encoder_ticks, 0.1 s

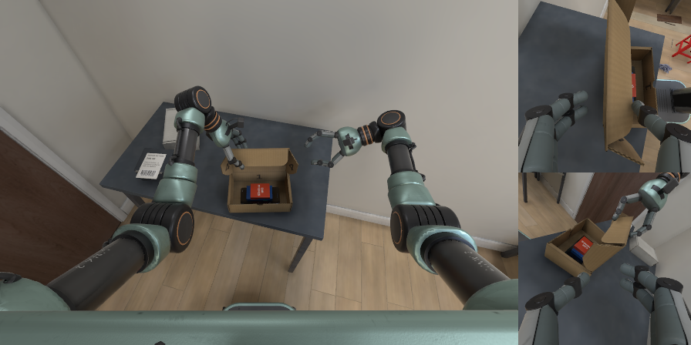R joints 38 15 53 72 -98 -47, 599 -177 956, 0 87 -50, 72 34 60, 42, tips 0 -30 145, 12 30 146, -12 29 146. L joints 38 -8 68 22 -103 11, 603 58 945, -1 -47 -88, -100 0 0, 62, tips 0 47 145, 12 -32 146, -12 -32 147. Torso joints 772. Base. Head 0 55. Camera 127 -1 1523, 57 0 -82, 0 -100 0
2479,2222,2648,2867,928,1512,42,0,-30,145,12,30,146,-12,29,146,2485,1952,2822,2300,873,2171,62,0,47,145,12,-32,146,-12,-32,147,772,0,0,2048,2047,2674

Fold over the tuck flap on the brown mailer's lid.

2479,2222,2648,2867,928,1512,42,0,-29,145,12,30,146,-12,29,146,2481,1950,2852,2301,850,2181,59,0,44,145,12,-31,147,-12,-32,147,772,0,0,2048,2048,2674
